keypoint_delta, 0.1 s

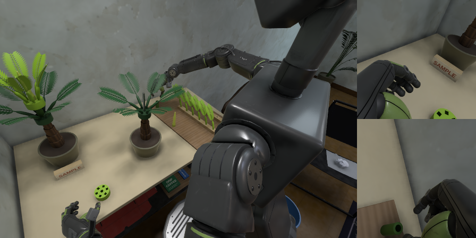R -84 634 939, 1 99 17, -100 0 10, 21, tips 15 21 124, 15 72 125, 7 43 74, -10 40 66, -21 39 59. L -268 658 253, -4 58 82, 100 0 5, 58, tips 15 -11 124, 21 -83 126, 4 -83 125, -13 -84 122, -28 -85 109. Base. Camera 745, 6 66 75, 100 -9 0

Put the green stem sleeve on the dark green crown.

R502512499504500500495500501t500500500i500500500m500500499r500500499l500500500 L500500500505500501496500500t500500500i500500500m500500500r500500500 B500500500
